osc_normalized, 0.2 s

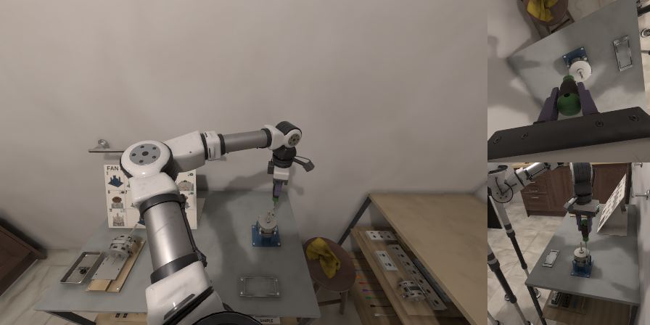R 652 -246 270, 1 0 -100, -91 42 -1, 31. Base. Camera 254 -20 707, 79 -19 -58, -23 -97 0

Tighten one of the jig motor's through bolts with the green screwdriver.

[0.012, -0.004, 0.000, 0.002, 0.008, -0.692, 0.60, 0.000, 0.000, 0.000]
